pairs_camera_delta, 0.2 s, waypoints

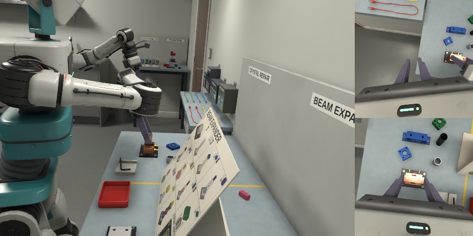R -120 80 1112, 28 91 32, 5 32 -95, 67. L -172 -138 1295, 23 88 41, 34 32 -89, 28. Base. Camera 497, 6 -95 -31

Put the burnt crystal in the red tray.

R: position x=+2 y=-21 z=-7 rotation rx=+0.0 ry=-0.5 rz=-0.2 grip=-10 | L: position x=+0 y=+0 z=-1
